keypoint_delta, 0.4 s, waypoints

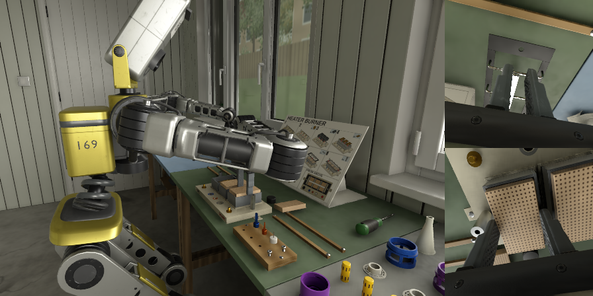R 73 326 795, 1 100 0, -42 0 91, 51. L 58 334 1191, 14 99 6, -42 1 91, 17. Base. Camera 398, 0 23 97, 100 1 0

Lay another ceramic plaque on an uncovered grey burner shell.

R500501500506500487493500514 L500500500 B500500500
